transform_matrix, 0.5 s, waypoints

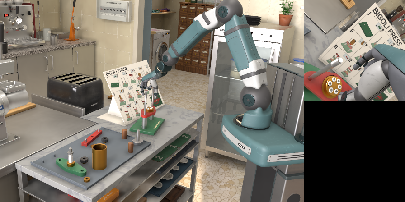R 350 -465 178, -8 -7 -99, 63 -77 0, 39, tips 15 10 124, 15 84 126, 6 43 74. Base. Camera 754 992 670, -26 -91 -33, -96 26 6
matrix: 0.771 0.632 -0.082 0.350 0.628 -0.775 -0.071 -0.465 -0.109 0.004 -0.994 0.178; gripper: 0.039; thumb: 0.015 0.010 0.124; index: 0.015 0.084 0.126; middle: 0.006 0.043 0.074
base: 0.000 0.000 0.000

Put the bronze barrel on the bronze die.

matrix: 0.681 0.729 -0.061 0.404 0.726 -0.684 -0.069 -0.396 -0.092 0.002 -0.996 0.212; gripper: 0.045; thumb: 0.015 0.006 0.124; index: 0.015 0.088 0.125
